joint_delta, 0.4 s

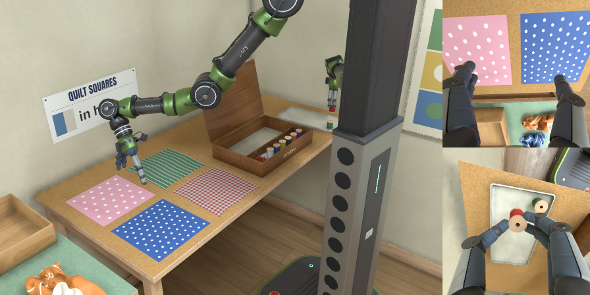R joints 43 -5 94 -18 -52 -151, 364 -519 117, 0 0 -100, -42 91 0, 22, tips 0 -19 146, 12 19 147, -12 20 147. L joints 41 32 52 -27 -114 -45, 442 593 168, 0 0 -100, -100 0 0, 126, tips 0 75 145, 12 -74 147, -12 -74 147. Torso joints 839. Base. Camera -760 1213 965, 66 -58 -48, -67 -74 -4

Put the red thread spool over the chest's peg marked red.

R371385645486461523485t500511496i500492497m500490497
